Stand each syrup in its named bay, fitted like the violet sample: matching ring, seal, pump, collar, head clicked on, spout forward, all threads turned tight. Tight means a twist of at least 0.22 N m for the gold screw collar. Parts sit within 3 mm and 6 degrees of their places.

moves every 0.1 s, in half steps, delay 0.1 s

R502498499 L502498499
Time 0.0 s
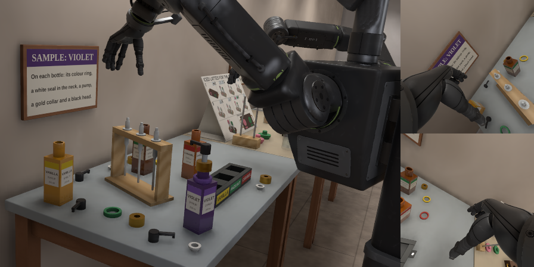C514 R540540585500600500428500569081t513490603i518589604m503590605r489590602l476588586e633500574 L459529502500600500572500431081t513510603i518411604m503410605r489410602l476412586e490482411

L501500484
L500502463500502500500
L496506428500504500500
L493508398500510500500
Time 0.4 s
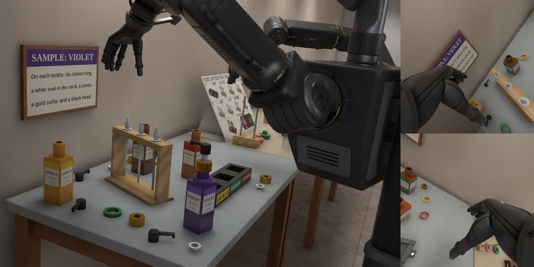C514 R540540585500600500428500569081t513490603i518589604m503590605r489590602l476588586e633500574 L459529499500600500572500431081t513510603i518411604m503410605r489410602l476412586e490483409

L491510374500514500500
L491512364500516500500
L490514360500516500500
R502500499 L493516360497516500500
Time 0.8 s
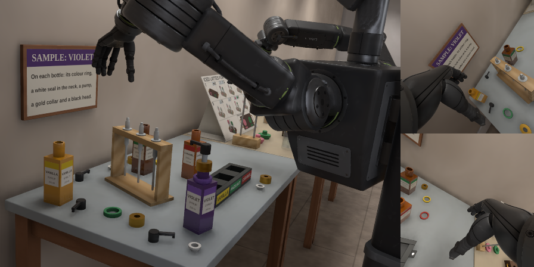C514 R540540585500600500428500569081t513490603i518589604m503590605r489590602l476588586e633500574 L457531478500600501567501426081t513510603i518411604m503410605r489410602l476412586e490496390

L494514382497514500500e505648434
L498512417497512500500e507600462
L504506455494512499500e526504471
L504504469494510499500e564406462
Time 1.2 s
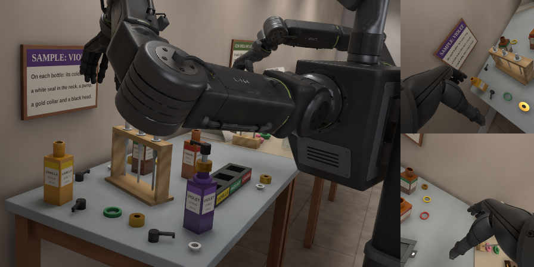C514 R539540584500600500428500569081t513490603i518589604m503590605r489590602l476588586e633500574 L456533460500600502561502421081t513510603i518411604m503410605r489410602l476412586e491521377

L502502463497504500500e586374458
L500500457e572418463
L498500457503500500500e548466474
L496502461e531488482
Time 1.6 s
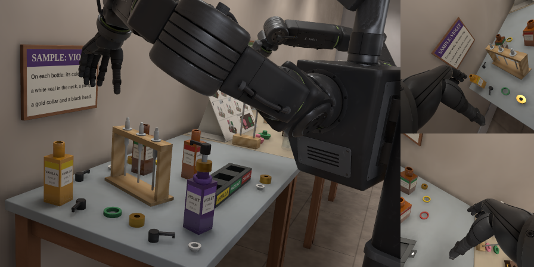C514 R540540585500600500428500569081t513490603i518589604m503590605r489590602l476588586e633500574 L456534455500600500558500419081t513510603i518411604m503410605r489410602l476412586e502507371

L495504456500504500500
L497506442500506500500
L499504436
L501502444
